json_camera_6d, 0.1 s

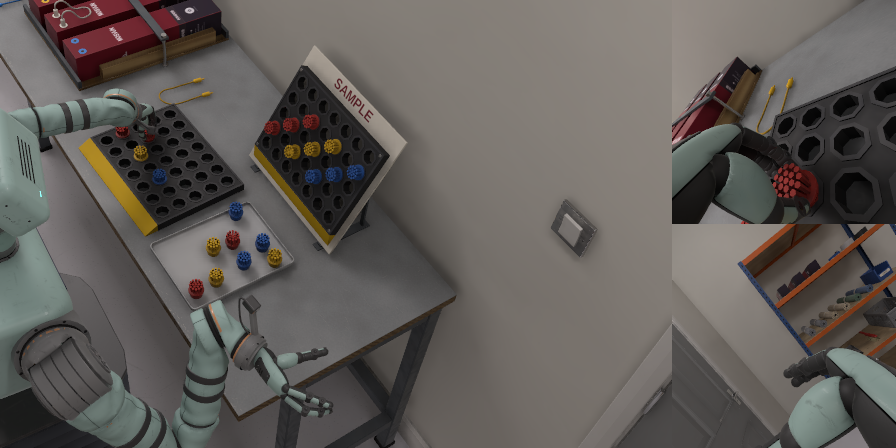R -19 250 1418, 98 6 19, 7 78 -62, 81, tips 13 -10 103, 18 89 104, 3 90 105. L -483 -234 2244, -7 61 79, -24 76 -60, 21, tips 12 -23 104, 21 -57 106, 5 -56 105. Base. Camera 2491, 11 -62 -78
{"right": {"position": [-0.019, 0.250, 1.418], "rotation": [0.187, -0.620, -0.762, 0.074, 0.782, -0.618], "gripper": 0.081, "thumb": [0.013, -0.010, 0.103], "index": [0.018, 0.089, 0.104], "middle": [0.003, 0.090, 0.105]}, "left": {"position": [-0.483, -0.234, 2.244], "rotation": [0.968, 0.234, -0.095, -0.243, 0.760, -0.603], "gripper": 0.021, "thumb": [0.012, -0.023, 0.104], "index": [0.021, -0.057, 0.106], "middle": [0.005, -0.056, 0.105]}, "base": [0.000, 0.000, 0.000]}

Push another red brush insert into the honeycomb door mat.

{"right": {"position": [-0.018, 0.250, 1.418], "rotation": [0.188, -0.619, -0.762, 0.074, 0.783, -0.618], "gripper": 0.081, "thumb": [0.013, -0.010, 0.103], "index": [0.018, 0.089, 0.104], "middle": [0.003, 0.090, 0.105]}, "left": {"position": [-0.482, -0.235, 2.242], "rotation": [0.968, 0.234, -0.096, -0.243, 0.758, -0.605], "gripper": 0.007, "thumb": [0.015, -0.038, 0.100], "index": [0.019, -0.048, 0.103], "middle": [0.005, -0.048, 0.102]}, "base": [0.000, 0.000, 0.000]}
